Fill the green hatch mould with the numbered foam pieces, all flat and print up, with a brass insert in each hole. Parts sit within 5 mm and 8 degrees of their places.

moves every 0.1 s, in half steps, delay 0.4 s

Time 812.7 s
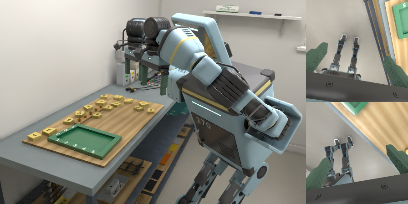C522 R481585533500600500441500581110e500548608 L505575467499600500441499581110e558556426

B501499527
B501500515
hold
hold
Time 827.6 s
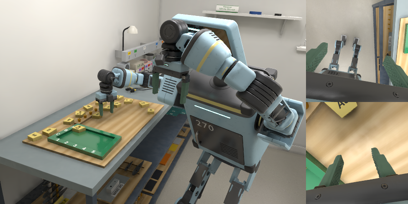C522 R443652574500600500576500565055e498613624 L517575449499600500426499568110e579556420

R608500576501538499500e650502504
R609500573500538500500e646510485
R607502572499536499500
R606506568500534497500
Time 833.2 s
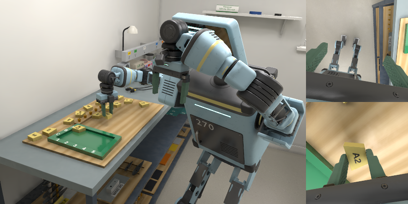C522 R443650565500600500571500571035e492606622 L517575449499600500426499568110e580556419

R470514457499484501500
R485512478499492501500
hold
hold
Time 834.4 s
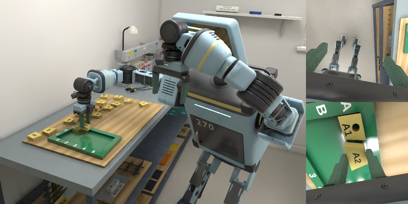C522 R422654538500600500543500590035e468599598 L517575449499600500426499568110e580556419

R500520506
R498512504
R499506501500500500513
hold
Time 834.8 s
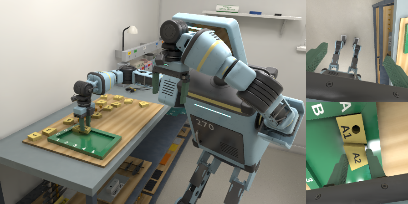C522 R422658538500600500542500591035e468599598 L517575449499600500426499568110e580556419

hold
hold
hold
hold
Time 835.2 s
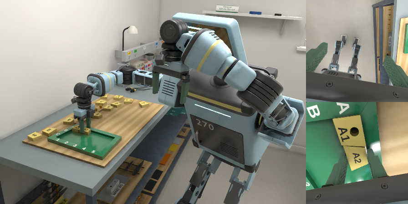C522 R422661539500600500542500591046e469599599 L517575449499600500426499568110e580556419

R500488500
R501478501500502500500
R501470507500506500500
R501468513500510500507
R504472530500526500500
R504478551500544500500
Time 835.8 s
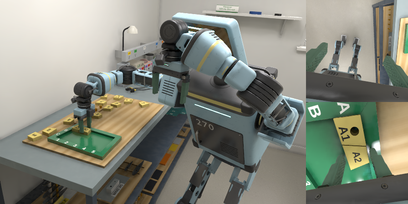C522 R422659539500600500542500591048e469599599 L517575449499600500426499568110e580556419

R508486572500560500500
R509494585500570500500
R510500592501578499500
R510502592501578499500
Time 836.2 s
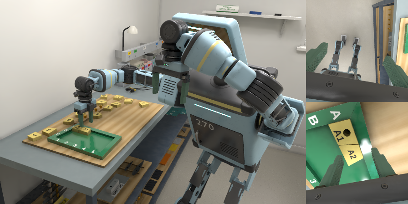C522 R422653544500600500555500583055e470599601 L517575449499600500426499568110e580556419

R510502592500578500500
R509500594500578500500
R510502592500578500500
R509506588501576499500
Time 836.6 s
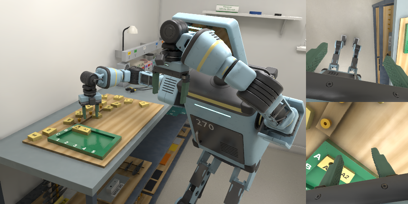C522 R424652562500600500590500543055e479604612 L517575449499600500426499568110e580556419

R508512575501564499500
R506516561500550500500
R503516538500532500500e520504512
R501512518501516501500e510494507
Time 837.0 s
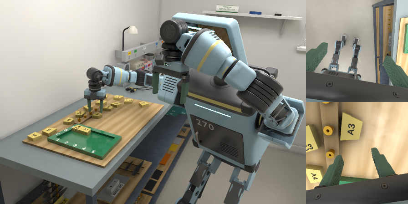C522 R426652582500600500599500486055e490609620 L517575449499600500426499568110e580556419

R501506504503506500500e501498501
R500502500
hold
hold
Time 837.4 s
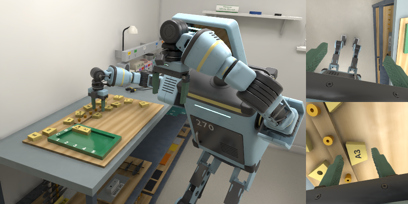C522 R428655593500600500589500455055e496612624 L517575449499600500426499568110e579556419

R500510500500500500497
R501520499500500500496
R501526499
R500524500
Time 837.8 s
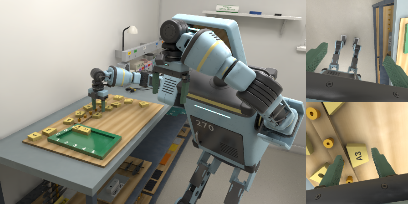C522 R428656594500600501588500453055e497612624 L517575449499600500426499568110e579556420

R500518500
R500512500499500501497
R500506500
R501504501500500500497
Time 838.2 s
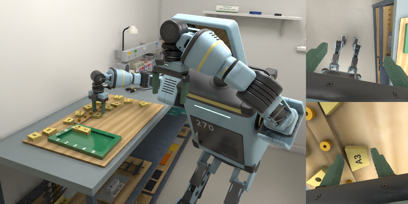C522 R428660593500600501588500453051e497612624 L517575449499600500426499568110e579556420

hold
R500500500500500500497
hold
R500500500500500500497
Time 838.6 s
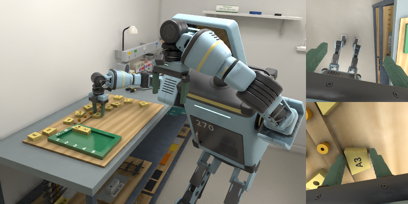C522 R428662594500600500588500453045e498613624 L517575449499600500426499568110e579556420

hold
hold
hold
R500500500500500500497
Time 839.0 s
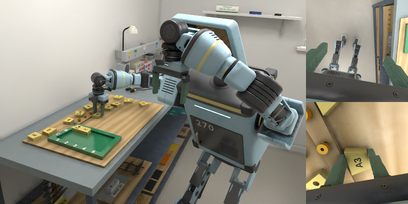C522 R428663594500600500588500453040e498613624 L517575449499600500426499568110e579556420

R500500500500500500496
R500500500500500500509
R500500500500500500497
hold
hold
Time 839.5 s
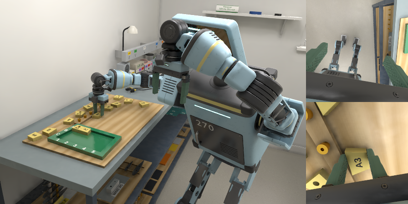C522 R428662594500600500588500453038e498613624 L517575449499600500426499568110e579556420

R500500500500500500496
R500500500500500500509
R500500500500500500497
R500500500500500500496
R500500500500500500509
hold
R500494500500500500497
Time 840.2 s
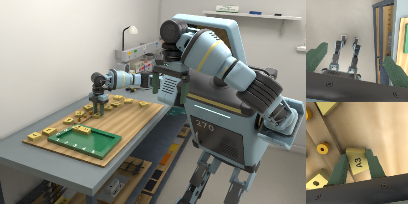C522 R428662594500600500588500453035e498613624 L517575449499600500426499568110e579556420

R500482500500500500509
R499470499
R500462497500502500500
R502460487500510497500
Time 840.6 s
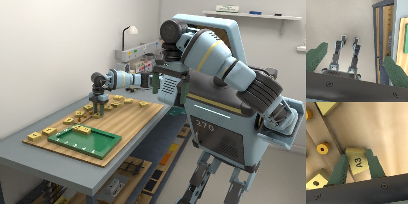C522 R428662594500600500588500453035e498613624 L517575449499600500426499568110e579556420

R504462469500522497500
R507470444500538500500
R510482418500556500500
R512492403501568499500
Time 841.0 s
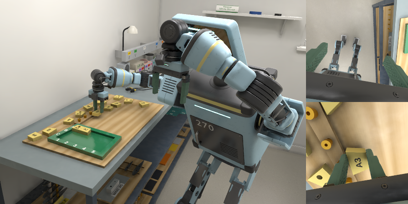C522 R428657593499600500588501453035e497613624 L517575449499600500426499568110e579556420

R512498394500574500500
R513500391500576500500
R514500387500580500500
R514500387500582500500
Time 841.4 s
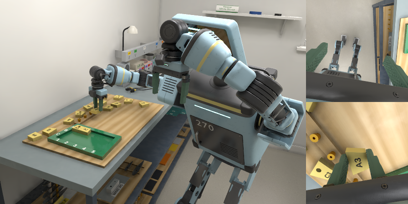C522 R429650582500600500572500430036e493611621 L517575449499600500426499568110e579556420

R514502390500580500500
R514506398500574500500
R511512413500562500500
R507516438497546500500
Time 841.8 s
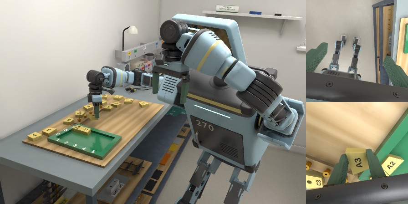C522 R432650558500600501523501403036e482607614 L517575449499600500426499568110e579556420

R504514466497528500500
R502508484500512500500
R500502494500504500500
hold
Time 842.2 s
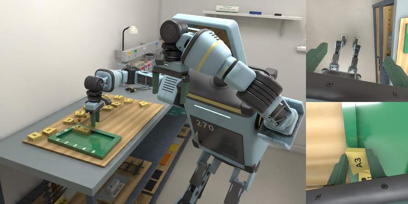C522 R435651536500600501471501404036e472601603 L517575449499600500426499568110e579556420

hold
hold
hold
hold
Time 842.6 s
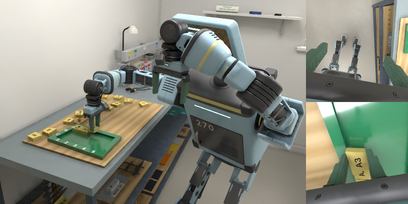C522 R435653531500600500458500409036e469599600 L517575449499600500426499568110e579556420

hold
R500500503
hold
R500500500
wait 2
R501504499
R500508497
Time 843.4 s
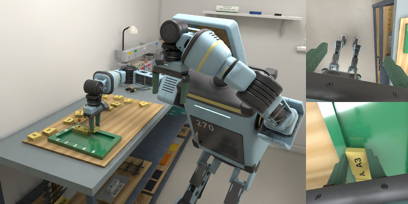C522 R435653532500600500458500409036e470599600 L517575449499600500426499568110e579556420

R500510497
R500514500
R501518501
R500522503
R497522506
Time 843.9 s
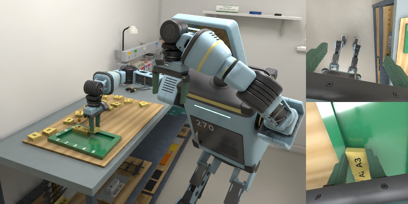C522 R436654531500600500458500409036e469599600 L517575449499600500426499568110e579556420

R496518507
R498510504
R500504500500502500513
R500500500
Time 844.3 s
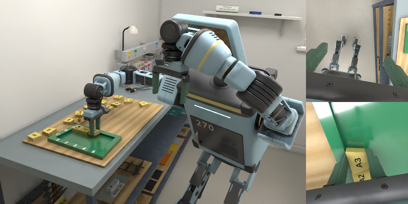C522 R435659532500600500458500409036e469600600 L517575449499600500426499568110e579556420

R500500500500500500500
hold
hold
hold
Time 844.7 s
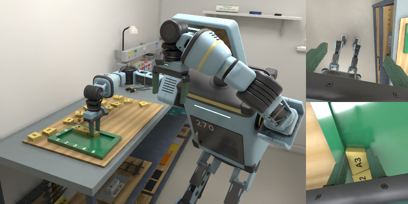C522 R435660532500600500458500409036e470600600 L517575449499600500426499568110e579556420

R500490500
R499478501
R496470504500504500500
R488470511500512500507
R468472525500528500500
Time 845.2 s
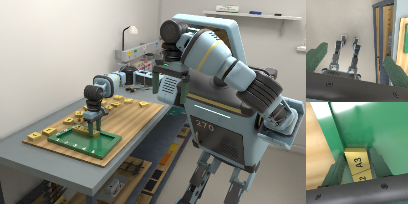C522 R435660532500600500458500409049e470600600 L517575449499600500426499568110e579556420

R450478540500546500500
R429488556500562500500
R416496569500574500500
R410500574500580500500
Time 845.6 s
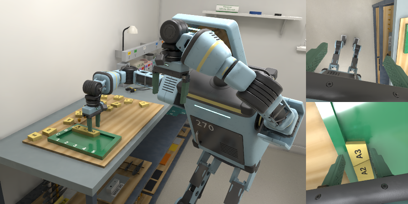C522 R433654534500600500452500412055e470600601 L517575449499600500426499568110e579556420

R409500573501584501500
R409502573501584501500
R412504570501580501500e478492468 Le500500500
R424512562500568500500e477496464
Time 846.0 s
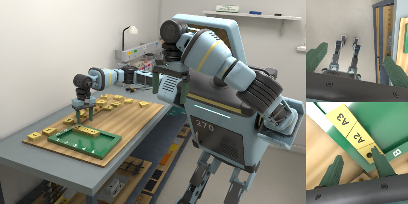C522 R417652547501600499416500445056e471600602 L517575449499600500426499568110e579556420

R441518548500552500500
R461516529501534501500
R480512514501516501500
R493508504501506501500
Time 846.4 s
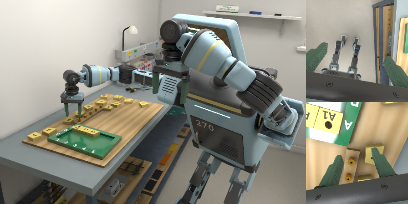C522 R398652562500600500400500503056e468598597 L517575449499600500426499568110e579556420

R499504501
hold
hold
R500512497500498500497
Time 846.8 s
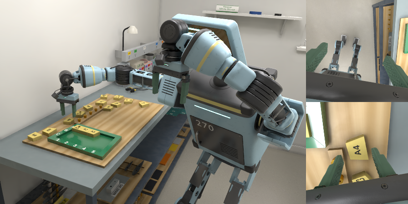C522 R391655568500600500403500524056e464597591 L517575449499600500426499568110e579556420

R500522497500498500496
R500526497
R501526499500498500497
R500520500
R500512500500500500497
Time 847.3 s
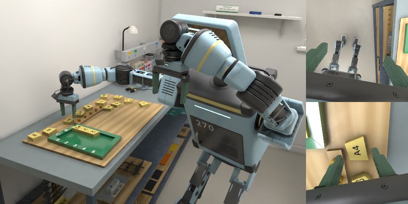C522 R391657568500600500403500524053e464598591 L517575449499600500426499568110e579556420

R500506500
R500504500500500500497
hold
R500500500500500500497
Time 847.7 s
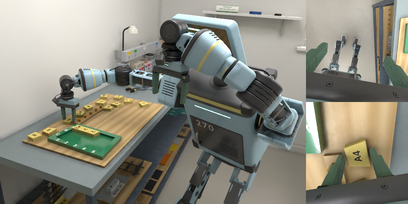C522 R391662568500600500403500523049e464599591 L517575449499600500426499568110e579556420

hold
hold
R500500500500500500497
hold
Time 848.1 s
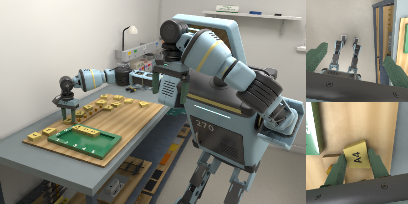C522 R391663568500600500403500524043e464599590 L517575449499600500426499568110e579556420

R500500500500500500496
R500500500500500500509
R500500500500500500497
hold
hold
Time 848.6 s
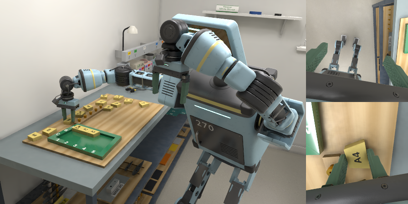C522 R391663568500600500403500524038e464599590 L517575449499600500426499568110e579556420

R500500500500500500496
R500500500500500500509
R500500500500500500497
R500500500500500500496
R500500500500500500509
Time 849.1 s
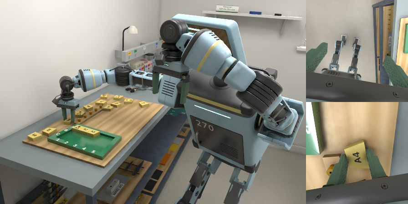C522 R391663568500600500403500524036e464599590 L517575449499600500426499568110e579556420

R500494500500500500497
R500482500
R500468500500500500496
R501458499500498500509
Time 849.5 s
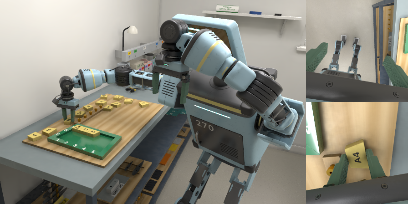C522 R391663568500600500403500524034e464599590 L517575449499600500426499568110e579556420

R512458492500492500500
R526460481500480500497
R548470466500466500509
R569482448500450500500
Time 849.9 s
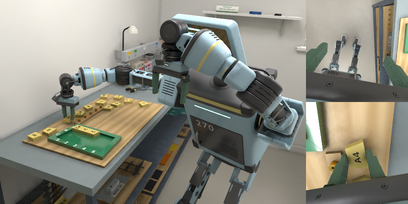C522 R391658568500600500403500523034e464598591 L517575449499600500426499568110e579556420

R585492436500438500500
R592498429500430497500
R597502427500426497500
R597502427500426497500
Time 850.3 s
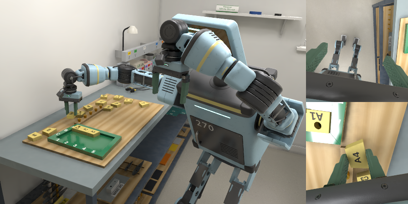C522 R399651562499600500400499504034e467597595 L517575449499600500426499568110e579556420

R594502427499428499500
R594504427499430499500
R586508434499436499500
R572514445500446497500
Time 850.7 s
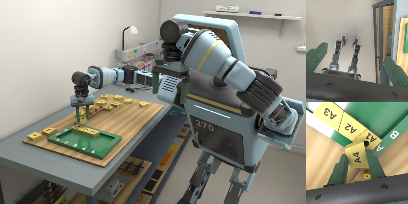C522 R419650547499600500411500453035e471600602 L517575449499600500426499568110e579556420

R552516462500462497500
R529514478500478500500
R513510490500490500500
hold
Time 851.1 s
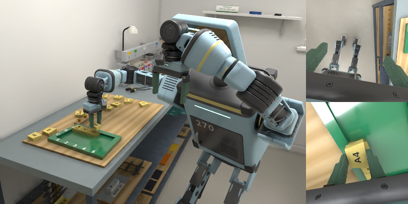C522 R438651532499600500445500417035e471600602 L517575449499600500426499568110e579556420

hold
hold
R500502497
R500506497
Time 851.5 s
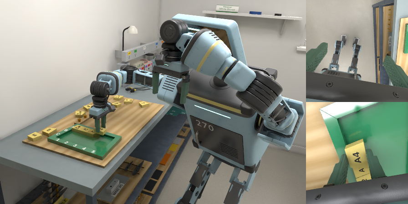C522 R443653528500600500457500410035e469599600 L517575449499600500426499568110e579556420

R499510499
R500514500
R500518500
R500522500
R498522504
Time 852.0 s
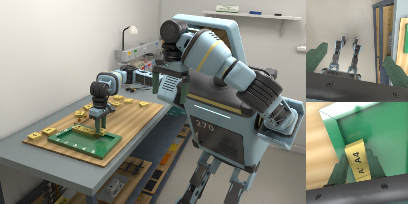C522 R443654528500600500457500410035e469599599 L517575449499600500426499568110e579556420

R498518507
R498512504
R500508500500500500513
hold
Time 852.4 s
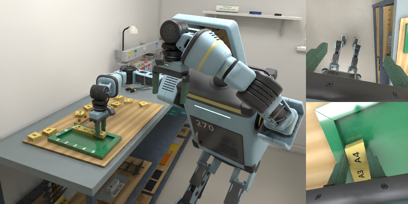C522 R443658528500600500457500409035e469599599 L517575449499600500426499568110e579556420

hold
hold
hold
hold
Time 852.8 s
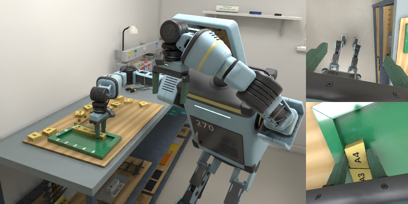C522 R443661528500600500457500409044e469600600 L517575449499600500426499568110e579556420

R500488500
R500478503
R501470507
R501466518500498500519
R502470542
R503476569500498500500
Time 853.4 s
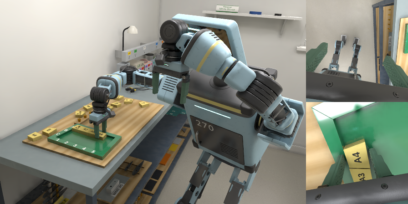C522 R443660528500600500457500410048e469600600 L517575449499600500426499568110e579556420

R500488596499496499500
R503496613499494499500e572556564
R503500622500494500500e581556561
R504502626501494501500e582544554
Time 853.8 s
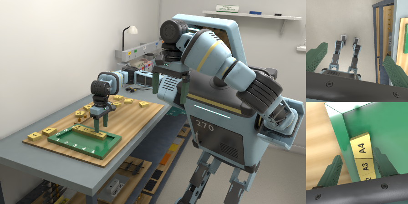C522 R443653533500600500458500409067e472602604 L517575449499600500426499568110e579556420

R504504623500494500500e581520550
R503502625501494499500e582484552
R503500625501494499500e578474544
R503500625501494501500e567492530
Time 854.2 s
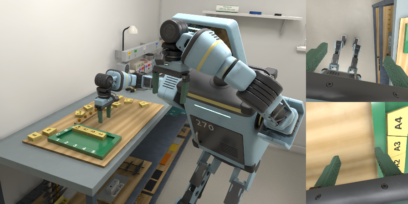C522 R444651556500600499461499408067e487613617 L517575450499600500426499568110e579556420

R501500623501494501500e560502523
R503500625500494500500
R503500625500494500500
R503502625501494501500
